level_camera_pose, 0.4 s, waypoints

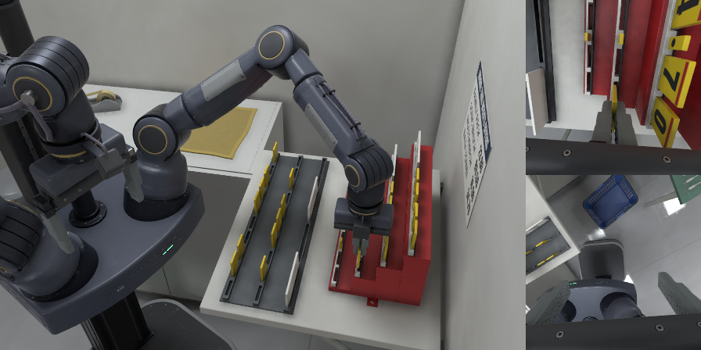R -251 502 496, 0 100 0, -64 0 -77, 110. L 159 847 715, 0 100 0, 97 0 -25, 4. Base. Camera 978, -4 66 75, 100 6 0
R437625374500600500436500423110 L540712429500600500597500475004 B500500500

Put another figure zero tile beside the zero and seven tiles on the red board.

L540714429500600500597500476000
